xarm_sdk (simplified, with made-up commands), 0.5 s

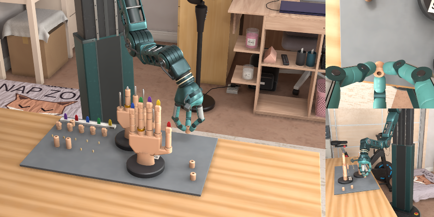R 585 -32 947, 0 0 -100, -91 -42 0, 12, tips 0 -15 152, 12 7 151, -12 7 152. Base. Camera 1778 -823 1792, -76 44 -48, 50 87 1
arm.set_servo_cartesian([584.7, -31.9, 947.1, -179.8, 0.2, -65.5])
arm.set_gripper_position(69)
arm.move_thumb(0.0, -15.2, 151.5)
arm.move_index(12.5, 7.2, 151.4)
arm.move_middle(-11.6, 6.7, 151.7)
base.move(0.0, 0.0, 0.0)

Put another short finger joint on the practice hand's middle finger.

arm.set_servo_cartesian([526.3, -70.8, 1044.5, -180.2, 0.0, -69.6])
arm.set_gripper_position(0)
arm.move_thumb(0.0, -5.5, 147.2)
arm.move_index(-0.2, 0.0, 144.2)
arm.move_middle(1.4, -0.7, 144.2)
base.move(-0.1, 0.0, 0.0)
